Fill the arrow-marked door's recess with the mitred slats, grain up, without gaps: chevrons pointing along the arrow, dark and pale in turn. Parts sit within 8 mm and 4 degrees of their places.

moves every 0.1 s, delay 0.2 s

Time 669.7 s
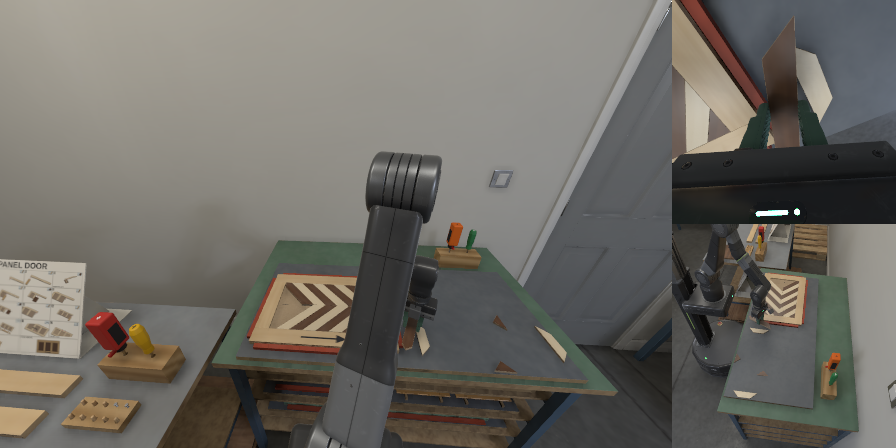C528 R554664375500600499587499451030e520529335

R434499511499507501500
R434500511499507502500
R434500512500507502500
R434499511500507501500
R434499511500507501500
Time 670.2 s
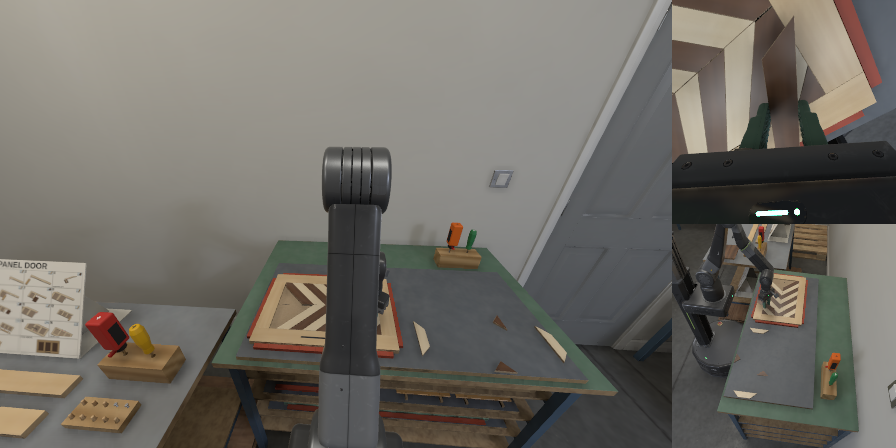C528 R519664382499600498580499440030e502528336

R434499512500507502500
R434500512500507502500
R434501512500507501500
R434503512499507501500
R439504511499506502500
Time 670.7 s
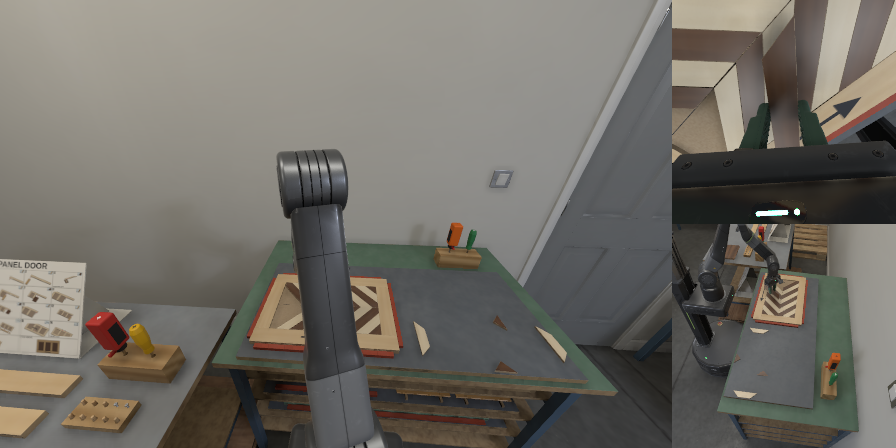C528 R480664390498600497571499429030e485530337

R447505509500506502500
R459505507500505501500
R473504505500503501500
R485502503
hold
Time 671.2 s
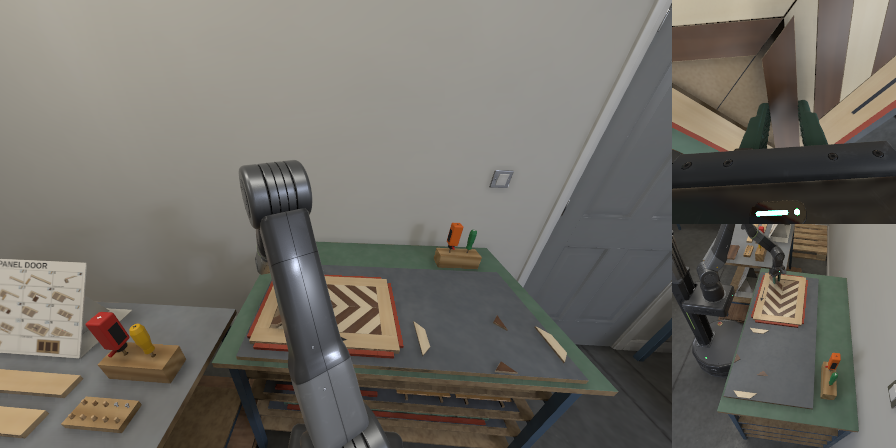C528 R458667394497600497565500424030e472535340

hold
hold
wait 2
R502499499
hold
R502499499
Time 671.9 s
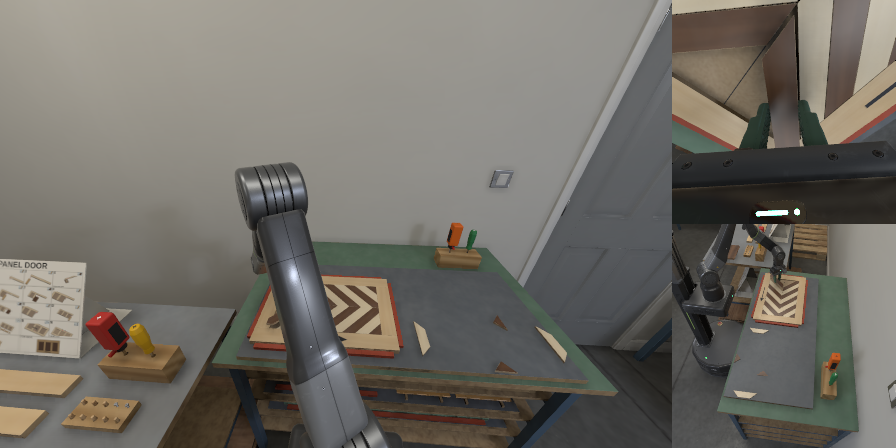C528 R457667395496600497565500424030e472535340

hold
hold
R500503499
R500507500
R501509500
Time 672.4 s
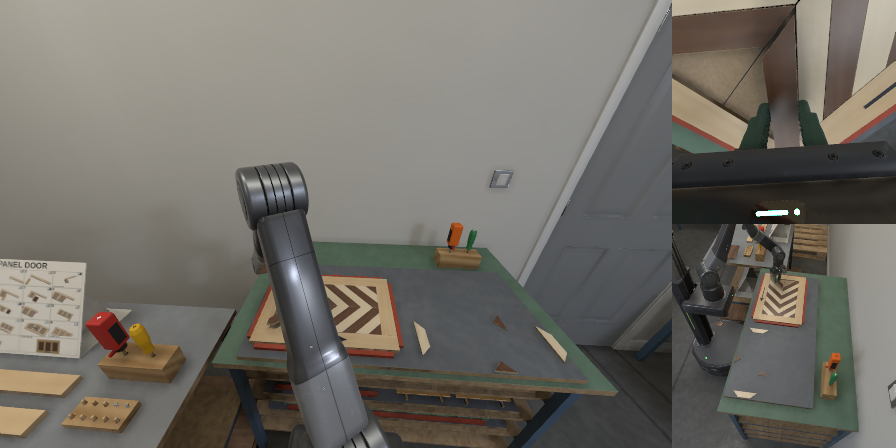C528 R458668395496600497565500424030e472535341

R502508500
R504505500
R507501501
R507499501
R506499501
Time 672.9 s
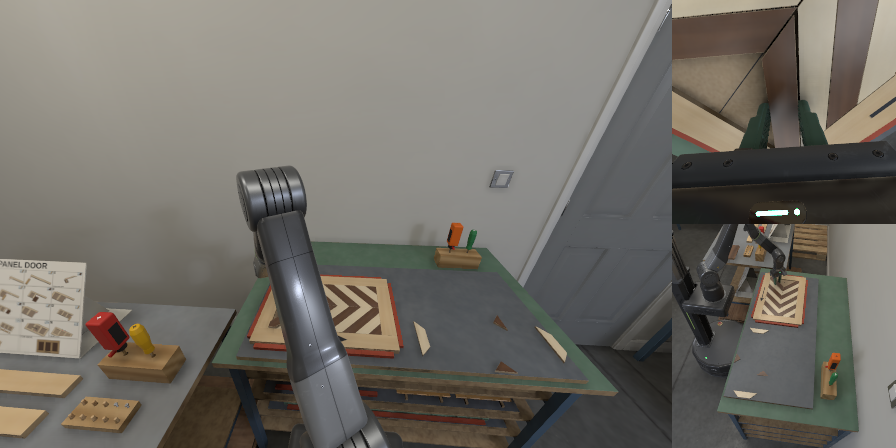C528 R459671395496600497565500424030e471537343

R503500500501500499500
R502501500502500498500
R501501500503500497500
hold
R501499500502500498500
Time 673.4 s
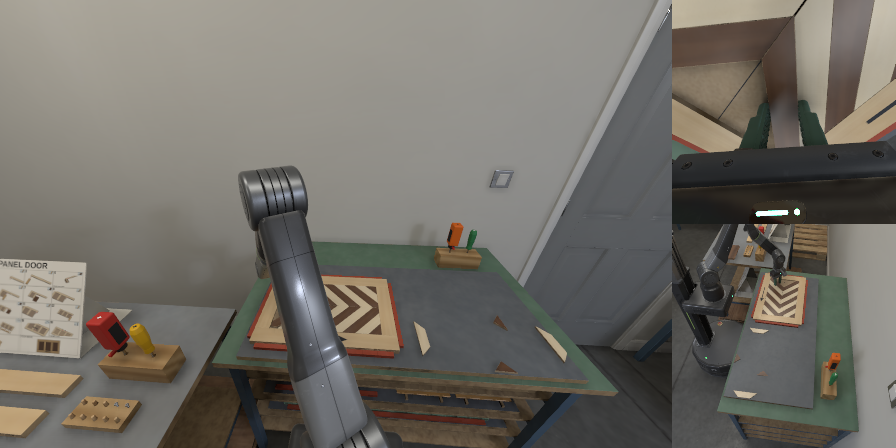C528 R460671396499600499564500423030e471537343

R501499500501500499500
hold
hold
R502500499501500500510
R502500499501500500509
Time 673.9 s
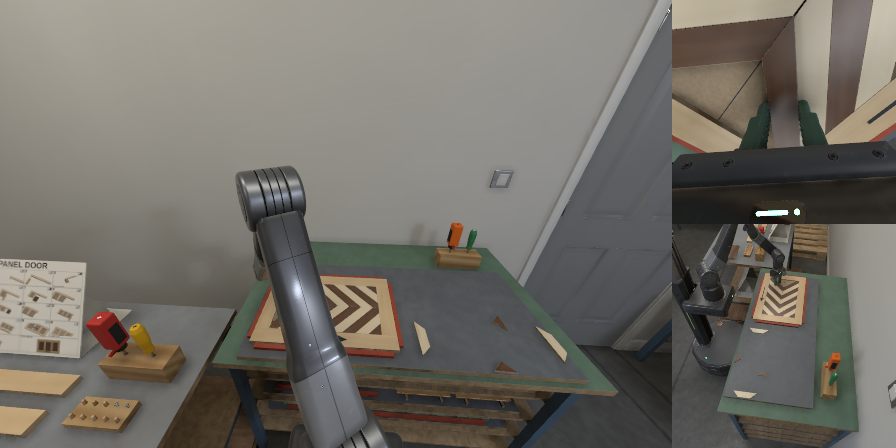C528 R460671396500600500564500423030e471537343

hold
hold
hold
hold
hold
